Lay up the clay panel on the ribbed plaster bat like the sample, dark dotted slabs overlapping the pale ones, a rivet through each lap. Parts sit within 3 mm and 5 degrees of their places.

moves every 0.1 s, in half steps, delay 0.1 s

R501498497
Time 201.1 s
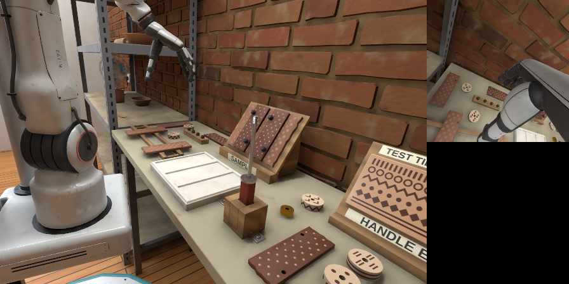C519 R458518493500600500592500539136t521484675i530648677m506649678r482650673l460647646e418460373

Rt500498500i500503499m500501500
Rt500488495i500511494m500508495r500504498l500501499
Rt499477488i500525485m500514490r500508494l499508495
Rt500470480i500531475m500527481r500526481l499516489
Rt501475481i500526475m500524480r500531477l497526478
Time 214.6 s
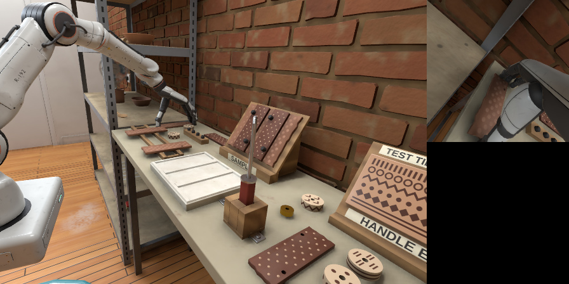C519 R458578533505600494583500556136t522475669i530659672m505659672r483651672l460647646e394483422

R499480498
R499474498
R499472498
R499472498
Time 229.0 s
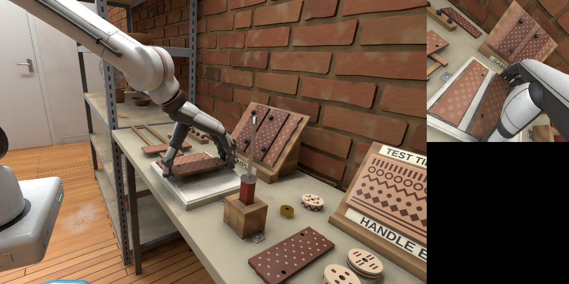C519 R493571400501600497584501554136t521475669i530660671m506660671r482654671l461646646e376460367

hold
hold
hold
R500502500503500501500
R502504499504500501500
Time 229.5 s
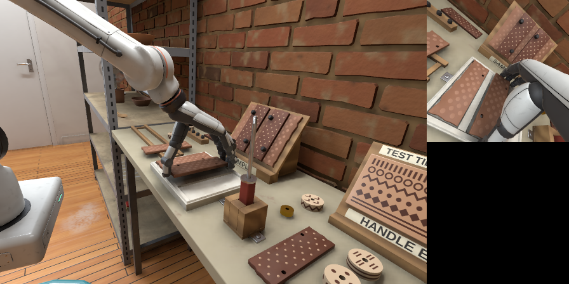C519 R493570400501600497584501554136t521475669i530660671m506660671r482654671l461646646e376460367

R502506499
R500508500502502499500
hold
hold
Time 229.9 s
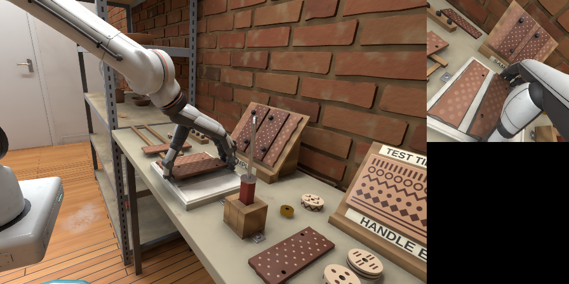C519 R494572400501600499585500553136t521475669i530660671m506661671r482654671l461646646e377460367

hold
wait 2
R499500498t498503501i500496502m500498501l499503499
R499502498t500499500i500500501m500499500l500501500
R497500499t500499499i500501499m500501499r500501499
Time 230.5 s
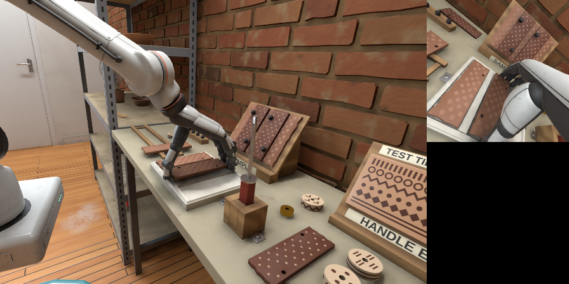C519 R494572400501600500585499553136t521475669i531661671m506661671r482654671l461648645e377460367

R497498499t500498499i500501498m500502498r500502499l501500500
Rt500498499i500503498m500503498r500503498l500502499
R500498500t499497499i500504498m500503498r500504498l500503498
Rt500496498i500504497m500503498r500508494l499507496
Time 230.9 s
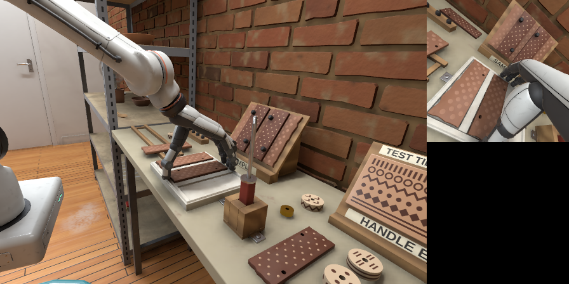C519 R494572400501600500585500553136t521472668i531664669m506664669r482657669l461648645e377460367

Rt503496498i499502497m500502498r500508494l500507495
Rt501497498i499501498r500508494l499514490
R500496500
R498484501
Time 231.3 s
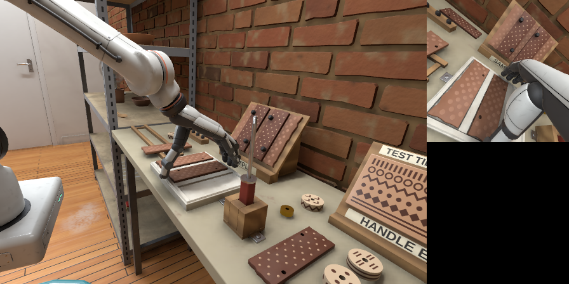C519 R494572400501600500585500553136t522468665i530666666m506666667r482666662l461658638e377460367

R496470501500504500500l499505496
R494456506500516500500i500499500
R492450513500526500500
R489460516500530500500
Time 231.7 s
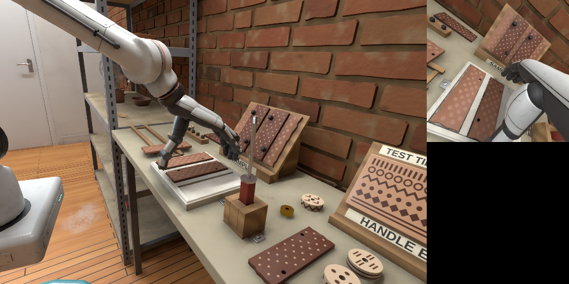C519 R493564402500600500590500543136t522468665i530665666m506666667r482667662l460663635e371460366

R489476516500530500500
R489486518500530500500
R489490518500532500500
R487492519498534501500
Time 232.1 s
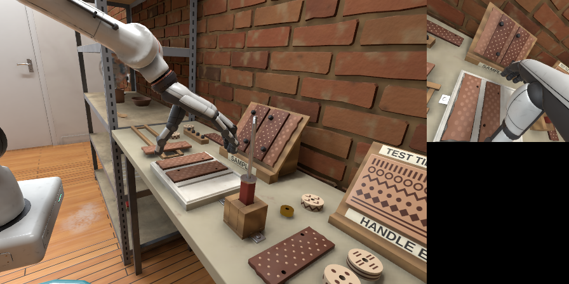C519 R490560405500600500598500521136t522468665i530665666m506666667r482667662l460663634e366460364

R487494519498536501500
R488496521500536500500
R488496521500536500500
R488496521498536501500
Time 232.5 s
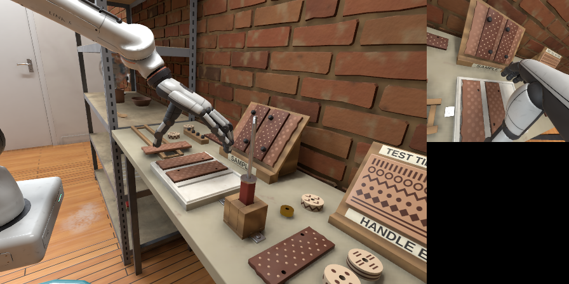C519 R488559410500600499600500494136t522468665i530665666m506666667r482667662l460663634e367460364

R487498519498536501500
R487500519500538500500
R488498521501538502500
R488500521499536503500
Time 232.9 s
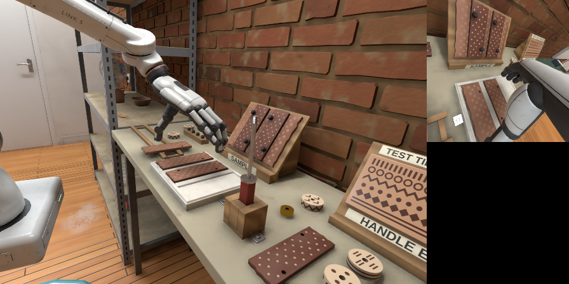C519 R485559414501600499594499465136t522468665i530665666m506666667r482667662l460663634e371460366

R487500519499536503500
R485502520501538502500
R485502520501538502500
R485502520499536504500
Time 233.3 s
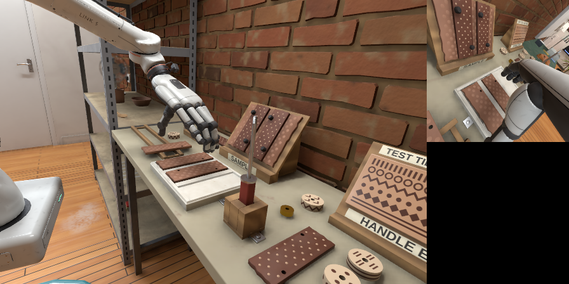C519 R482558418501600499580499440136t522468665i530665666m506666667r482667662l460663634e378460371

R487500519499536504500
R487502519501536502500
R487502519501536502500
R485502520501538504500
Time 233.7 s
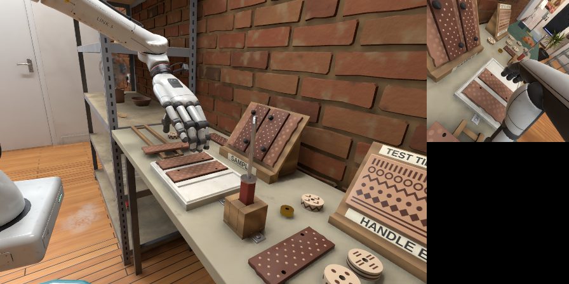C519 R480558423500600499561499421136t522468665i530665666m506666667r482667662l460663634e385462379

R485502520501538504500
R487504519501536502500
R487504517501536502500
R487502517501536502500
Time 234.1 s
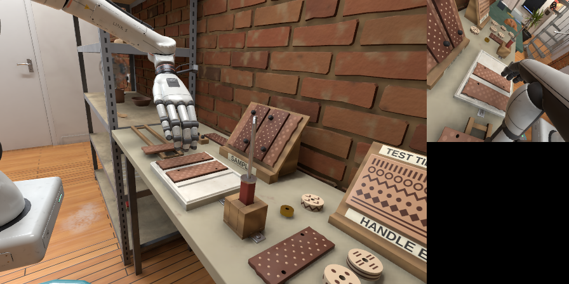C519 R477559427499600499536499407136t522468665i530665666m506666667r482667662l460663634e391464386

R487502517501536502500
R487504519501536504500
R487504519501538504500
R487504517503538501500
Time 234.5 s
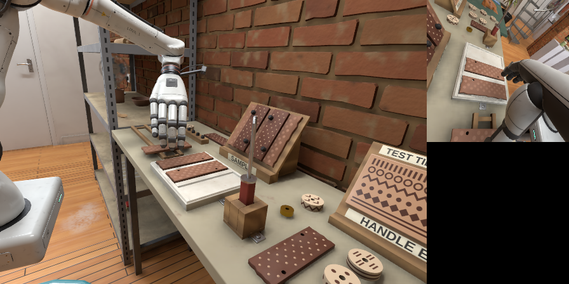C519 R474560432498600499508499400136t522468665i530665666m506666667r482667662l460663634e398468393

R487504517503536501500
R487502517501536502500
R487502517501536502500
R487504517503536501500
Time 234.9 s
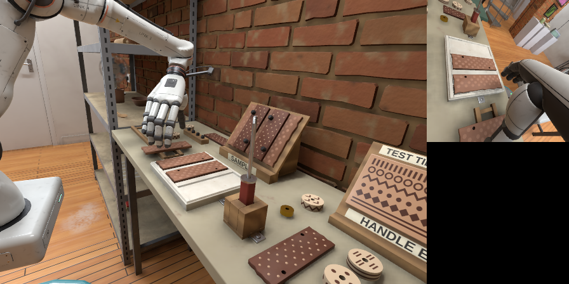C519 R471560436498600500480500402136t522468665i530665666m506666667r482667662l460663634e403472398

R487504517503536501500
R487506517503538501500
R487506517503538501500
R487504517500536500500
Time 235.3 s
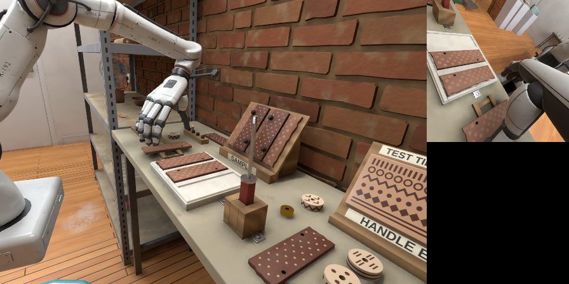C519 R468562440498600502452500412136t522468665i530665666m506666667r482667662l460663634e408475401

R487504517500536500500
R487506517503536501500
R486506515503536501500
R487504517502536499500
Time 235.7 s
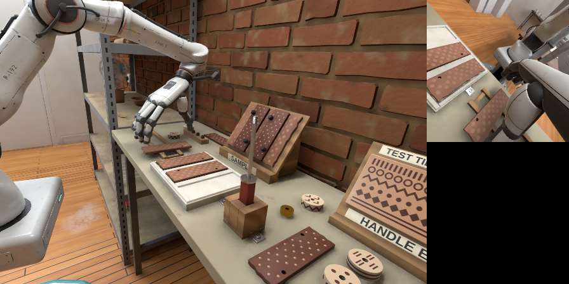C519 R465563445498600502430500429136t522468665i530665666m506666667r482667662l460663634e412478402

R487504517502536499500
R488506514503532501500
R490504509503524501500
R493502504502516499500
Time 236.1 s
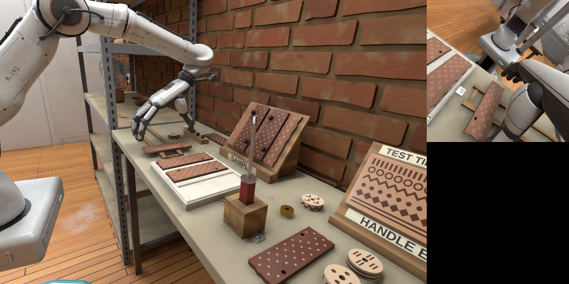C519 R463565448499600502414500449136t522468665i530665666m506666667r482667662l460663634e413479402

hold
R499498498
R499498498503500501500
hold
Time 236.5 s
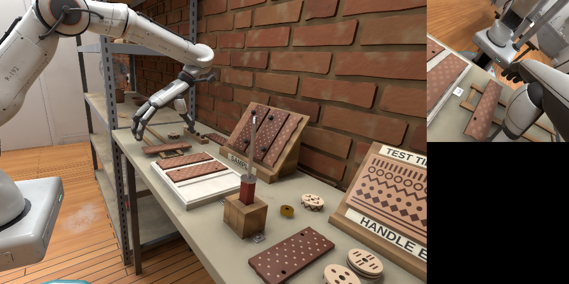C519 R463565449499600503413500451136t522468665i530665666m506666667r482667662l460663634e413479402

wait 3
R499498496
hold
R499498496
hold
hold
R499516496
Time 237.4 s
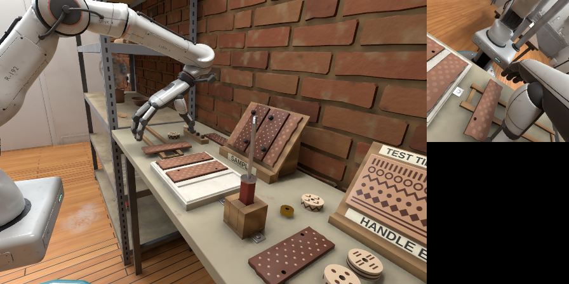C519 R463565449499600503413500450136t522468665i530665666m506666667r482667662l460663634e413479402

R498532494
R496538495
R497534497
R497528497
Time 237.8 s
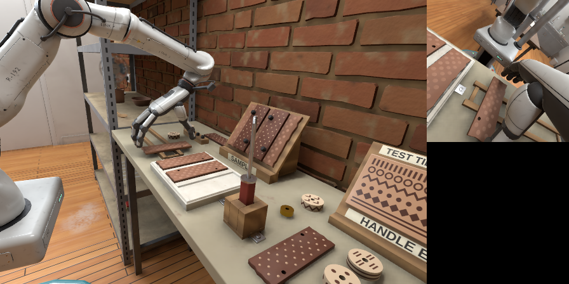C519 R462573448498600503413500451136t522468665i530665666m506666667r482667662l460663634e414480402

R499520498
R499508498
hold
R499498496
